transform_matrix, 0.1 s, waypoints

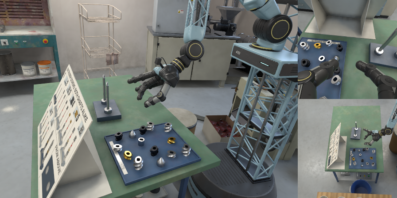R 759 198 144, 73 20 -65, 26 -96 0, 38, tips 0 -32 176, 30 125 157, 0 30 178, -30 125 157. Camera 948 927 532, -24 -86 -46, -97 24 6
matrix: 0.630 0.263 0.731 0.759 0.171 -0.965 0.200 0.198 0.758 -0.001 -0.653 0.144; gripper: 0.038; thumb: 0.000 -0.032 0.176; index: 0.030 0.125 0.157; middle: 0.000 0.030 0.178; ring: -0.030 0.125 0.157

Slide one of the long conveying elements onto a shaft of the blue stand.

matrix: 0.623 0.276 0.732 0.755 0.181 -0.961 0.209 0.202 0.761 0.002 -0.648 0.135; gripper: 0.039
